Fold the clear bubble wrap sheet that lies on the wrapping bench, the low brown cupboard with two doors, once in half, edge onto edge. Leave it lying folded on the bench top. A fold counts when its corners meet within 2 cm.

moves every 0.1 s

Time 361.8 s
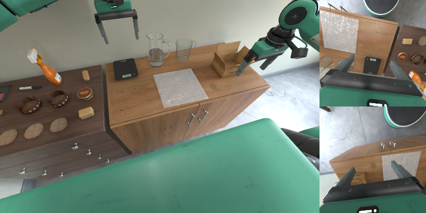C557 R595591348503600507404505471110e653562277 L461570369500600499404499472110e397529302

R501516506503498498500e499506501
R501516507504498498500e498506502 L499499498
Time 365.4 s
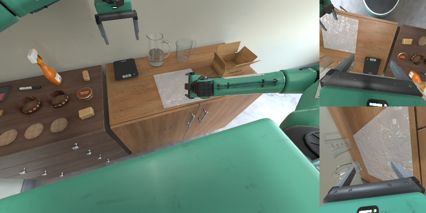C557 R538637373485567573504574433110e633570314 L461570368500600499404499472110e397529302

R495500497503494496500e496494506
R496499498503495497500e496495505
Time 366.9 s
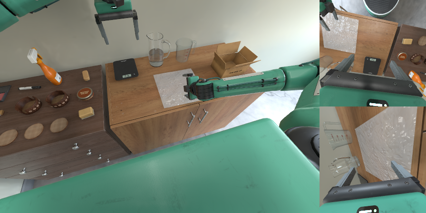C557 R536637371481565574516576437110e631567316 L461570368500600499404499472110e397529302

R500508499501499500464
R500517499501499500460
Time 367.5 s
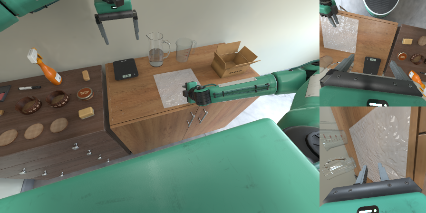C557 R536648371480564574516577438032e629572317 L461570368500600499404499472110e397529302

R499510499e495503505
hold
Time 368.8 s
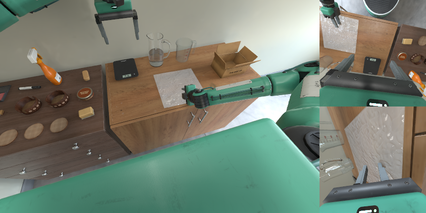C557 R536652372480564574516577438032e628573318 L461570368500600499404499472110e397529302

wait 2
R500499498
R502499491
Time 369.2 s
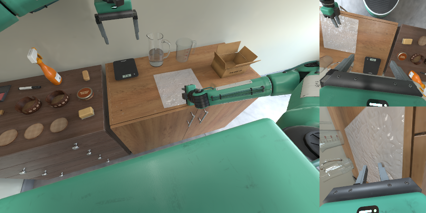C557 R536652371480564574516577438032e628573318 L461570368500600499404499472110e397529302

R505499480
R506499473
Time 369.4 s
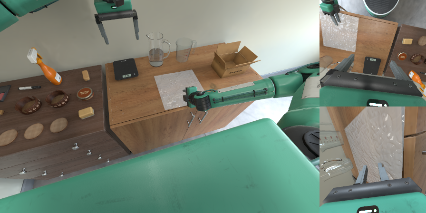C557 R538652366480564574516577438032e630574316 L461570368500600499404499472110e397529302

R506499470
R506499472
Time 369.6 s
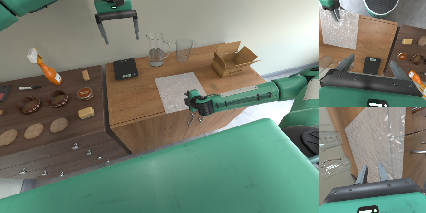C557 R539652360480564574516577438032e631574314 L461570368500600499404499472110e397529302

R506500474
R504500482
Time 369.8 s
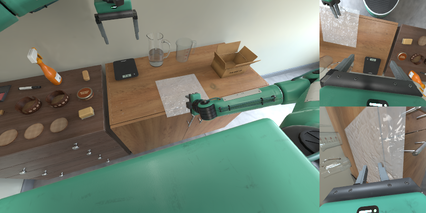C557 R541653355480564574516577438032e633575312 L461570368500600499404499472110e397529302

hold
hold
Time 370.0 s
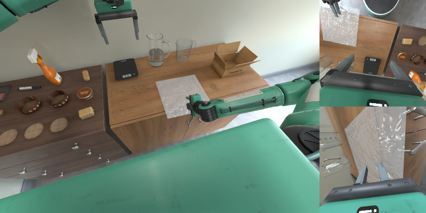C557 R541653354480564574516577438032e634575311 L461570369500600499404499472110e397529302

hold
R500495496502500500500
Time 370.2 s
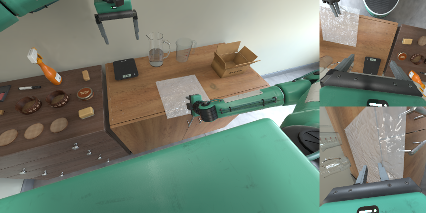C557 R541652354480564574516577438032e634575311 L461570369500600499404499472110e397529302

R502491491505500501500
R505491481510499502500
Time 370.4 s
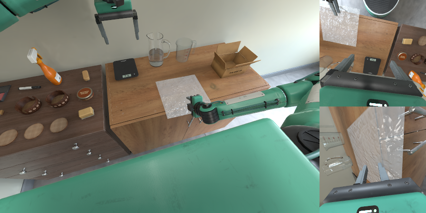C557 R542650352480560577515580442032e635575310 L461570368500600499404499472110e397529302

R507494472513499503500
R508497466513500503500e504511491
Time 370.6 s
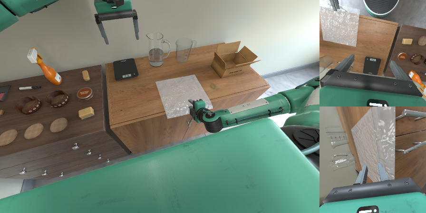C557 R543650346478552583514586450032e637577307 L461570368500600499404499472110e397529302

R508500466512500503500
R506506470512500504500
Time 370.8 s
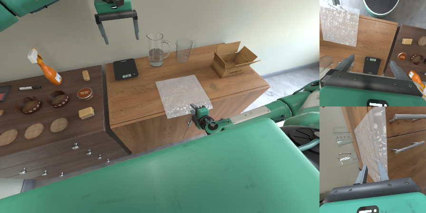C557 R545650339477544587512590458032e637580305 L461570369500600499404499472110e397529302

R505512476513500504500
R502517487511500503500
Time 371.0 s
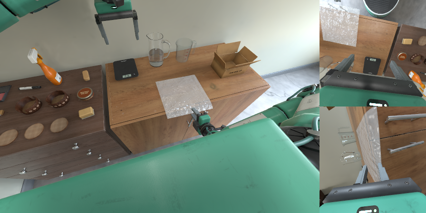C557 R546654334476535591509594466032e636585305 L461570369500600499404499472110e397529302

R500520497507500501500
R497515509
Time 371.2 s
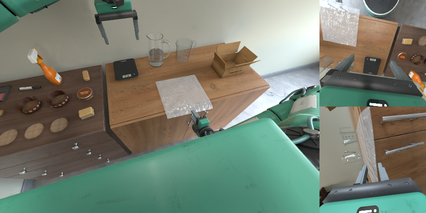C557 R546658335476531592509595470032e634589305 L461570369500600499404499472110e397529302

R495507516501500500500e493502509
R494500519e494497510
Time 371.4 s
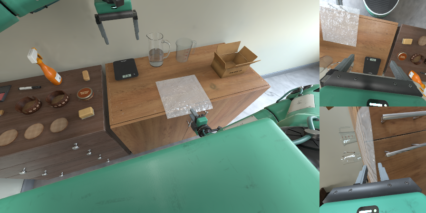C557 R545659339476531592508595470032e632590307 L461570369500600499404499472110e397529302

R495497517500500500480
R497495510
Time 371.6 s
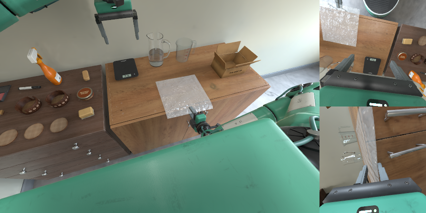C557 R544658342476531592508595470020e632589308 L461570369500600499404499472110e397529302

R499495502
R499495499
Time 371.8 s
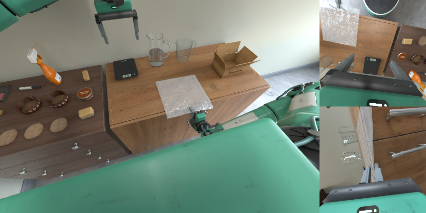C557 R544658343476531592508595470012e632588308 L461570368500600499404499472110e397529302

hold
R499499499
hold
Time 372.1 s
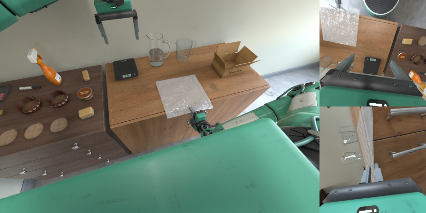C557 R544657343476531592508595470012e632588308 L461570369500600499404499472110e397529302

hold
hold
R500499499500500500497
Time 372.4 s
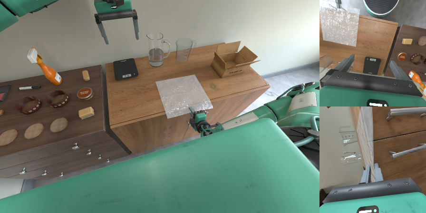C557 R544657343476531592508595470012e632588308 L461570369500600499404499472110e397529302

hold
R499499499500500500497
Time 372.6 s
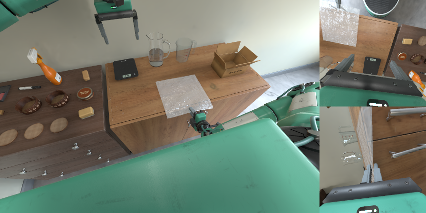C557 R544657343476531592508595470009e632588308 L461570369500600499404499472110e397529302

hold
hold
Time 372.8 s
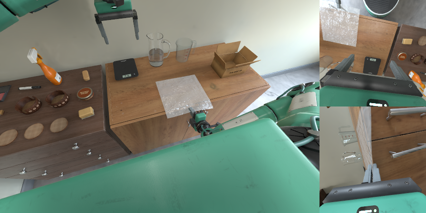C557 R544657343476531592508595470003e632588308 L461570369500600499404499472110e397529302

hold
R500493500498500499500
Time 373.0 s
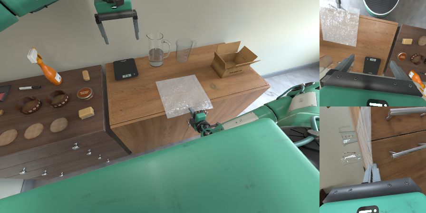C557 R544657343476531592508595470003e632588308 L461570369500600499404499472110e397529302

R499484503493501498500
R498477507489501497500
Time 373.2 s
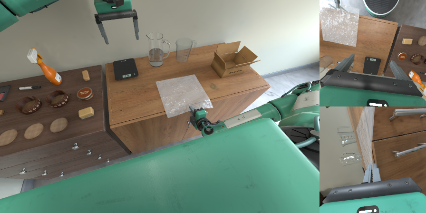C557 R544653344477538590510593464003e633585308 L461570369500600499404499472110e397529302

R497474508486500496500
R497475509484500496500
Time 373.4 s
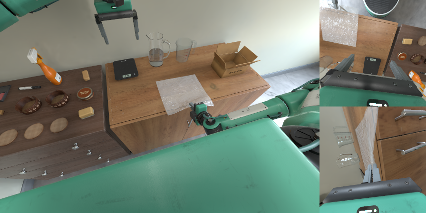C557 R543648346478548585512588454003e636580307 L461570369500600499404499472110e397529302

R497477510483500496500
R497478510483500496500
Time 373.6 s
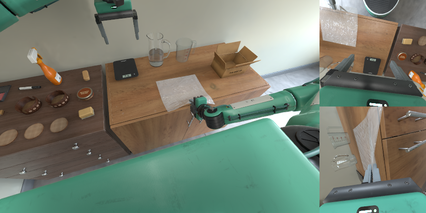C557 R543643348480559578515581443003e638574306 L461570369500600499404499472110e397529302

R496478511483500496500e501475505
R496479512483500495500e497479508
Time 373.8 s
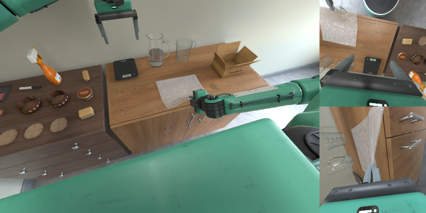C557 R542638351481569570517573434003e639569306 L461570369500600499404499472110e397529302

R496479513483500495500e495482509
R496481514483501496500e493482512
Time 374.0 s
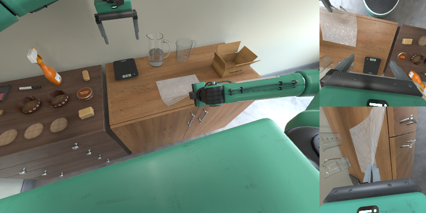C557 R541634354484578561520563425003e638565308 L461570369500600499404499472110e397529302

R496482514483501496500e491484514
R495482514483500495500
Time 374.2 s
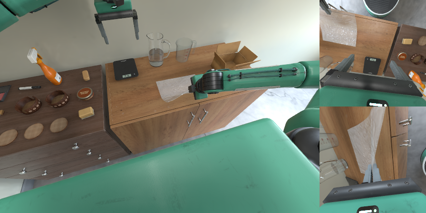C557 R540631357487585551521553418003e636561310 L461570368500600499404499472110e397529302

R495483514483500495500
R495484515483501496500
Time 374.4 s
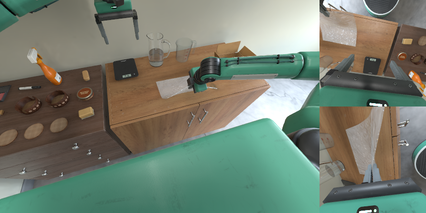C557 R539627361490591540523541412003e633559314 L461570368500600499404499472110e397529302

R495485515483501496500
R495488515483500495500
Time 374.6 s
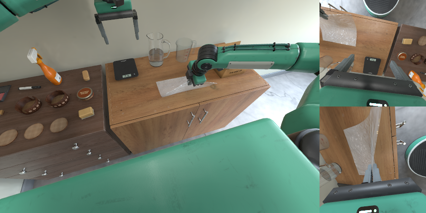C557 R539624364493596528524529407003e630556318 L461570368500600499404499472110e397529302

R495493515483500495500
R495497516483500496500
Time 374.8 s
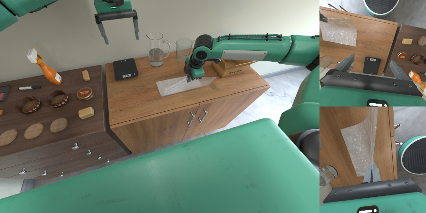C557 R538623368496599515525516404003e625555322 L461570368500600499404499472110e397529302

R495500517484500496500e473496523
R494504519485500496500e470498524
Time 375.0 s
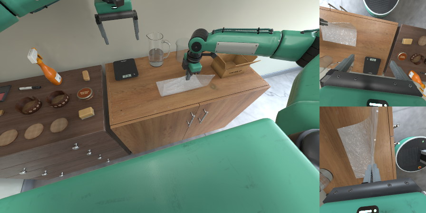C557 R536624372499600503525503403003e620554327 L461571368500600499404499472110e397530302

R493511522486500496500e466502525
R493519524490500497500
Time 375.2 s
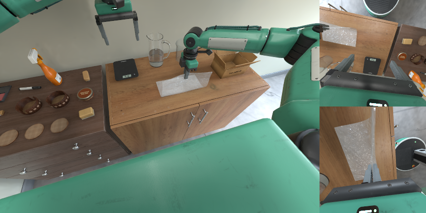C557 R535627378502600493525493404003e614554332 L461571368500600499404499472110e397529302

R493525525495500498500
R494525523498500499500
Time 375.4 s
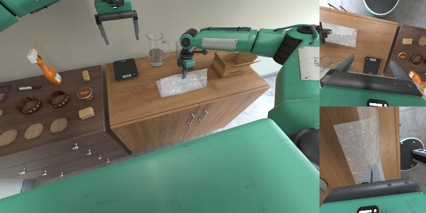C557 R534633383503599490525489404003e608557335 L461571368500600499404499472110e397529301

R495522519
R496515513
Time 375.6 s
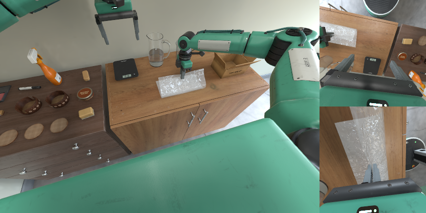C557 R533638387503599489525489404003e604559338 L461571368500600499404499472110e397529301

hold
hold
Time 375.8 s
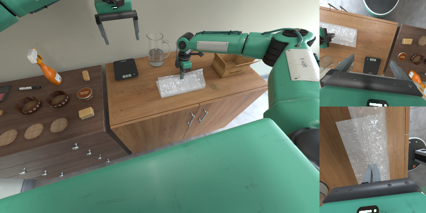C557 R533638388503599490525489404003e603560338 L461571368500600499404499472110e397529301

hold
R499499499
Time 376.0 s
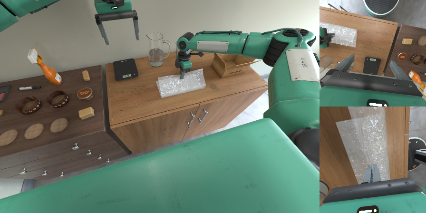C557 R533638388503599490525490404003e603560338 L461571368500600499404499472110e397529302

R499500501
R497505509
